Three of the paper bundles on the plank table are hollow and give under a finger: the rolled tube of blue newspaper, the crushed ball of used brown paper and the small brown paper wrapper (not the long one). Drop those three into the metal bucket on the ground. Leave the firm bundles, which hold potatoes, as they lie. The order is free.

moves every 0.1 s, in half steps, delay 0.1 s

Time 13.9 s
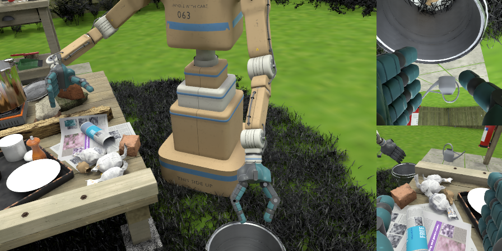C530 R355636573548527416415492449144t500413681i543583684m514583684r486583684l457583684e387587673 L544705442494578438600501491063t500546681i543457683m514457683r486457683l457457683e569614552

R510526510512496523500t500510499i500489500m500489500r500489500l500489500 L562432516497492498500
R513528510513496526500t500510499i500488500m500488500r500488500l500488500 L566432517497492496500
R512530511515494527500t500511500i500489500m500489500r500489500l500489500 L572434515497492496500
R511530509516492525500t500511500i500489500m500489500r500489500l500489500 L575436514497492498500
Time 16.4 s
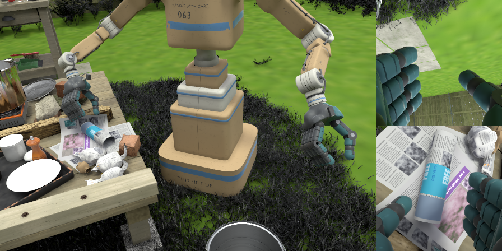C530 R363667581526584452446471421087t500442681i543555684m514555684r486555684l457555684e391590679 L610658455518573434598491517063t500546681i543457683m514457683r486457683l457457683e630594573

hold
hold
R502516492t500501500i500499500m500499500r500499500l500499500 L500496500
R503536483t500502500
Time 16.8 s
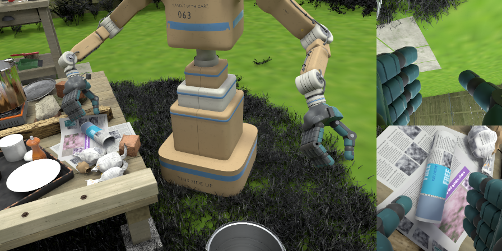C530 R363667581526584452446471421087t500442681i543555684m514555684r486555684l457555684e391589679 L610658455518573434598491517063t500546681i543457683m514457683r486457683l457457683e629595573

R503550479500502500500t500505500i500498500m500498500r500498500l500498500
R504552477t500501500i500499500m500499500r500499500l500499500
R507550479 L501496503
R509542484
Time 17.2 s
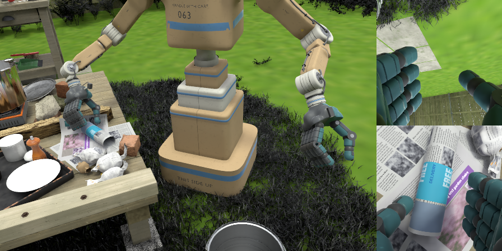C530 R364678576526583451446471421084t500444681i543554684m514554684r486554684l457554684e395598672 L609658455518573434598491517063t500546681i543457683m514457683r486457683l457457683e629595573

R509532489
R505522491
R502510497
hold
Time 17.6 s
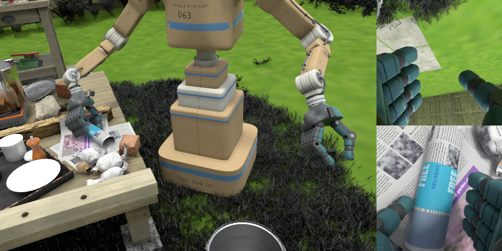C530 R365685573526584451446471421084t500444681i543554684m514554684r486554684l457554684e398603666 L609658455518573434598491517063t500546681i543457683m514457683r486457683l457457683e630595573

hold
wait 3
R497498501
hold
hold
